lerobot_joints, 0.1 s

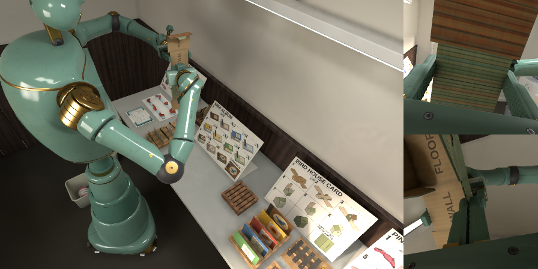R joints 49 47 -37 120 -87 60 -48, 394 -62 1444, 10 96 -24, -99 11 -1, 1. L joints 85 42 -94 102 13 39 51, 439 -11 1463, 0 -98 17, -100 0 -2, 81. Torso joints 607. Base. Camera 59 -878 1981, 36 59 -72, 89 -46 6
{"right_j1.pos": 49.2, "right_j2.pos": 47.0, "right_j3.pos": -36.7, "right_j4.pos": 120.3, "right_j5.pos": -86.6, "right_j6.pos": 60.2, "right_j7.pos": -47.6, "right_grip.pos": 1, "left_j1.pos": 84.7, "left_j2.pos": 42.0, "left_j3.pos": -93.7, "left_j4.pos": 102.1, "left_j5.pos": 13.2, "left_j6.pos": 39.0, "left_j7.pos": 50.7, "left_grip.pos": 73, "t1.pos": 607.1, "forward.pos": 0.0, "left.pos": 0.0, "turn_left.pos": 0.0}

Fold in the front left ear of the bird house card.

{"right_j1.pos": 49.8, "right_j2.pos": 46.2, "right_j3.pos": -37.0, "right_j4.pos": 118.1, "right_j5.pos": -84.6, "right_j6.pos": 62.1, "right_j7.pos": -46.3, "right_grip.pos": 0, "left_j1.pos": 84.8, "left_j2.pos": 42.0, "left_j3.pos": -93.8, "left_j4.pos": 102.0, "left_j5.pos": 13.1, "left_j6.pos": 39.2, "left_j7.pos": 50.8, "left_grip.pos": 64, "t1.pos": 607.1, "forward.pos": 0.0, "left.pos": 0.0, "turn_left.pos": 0.0}
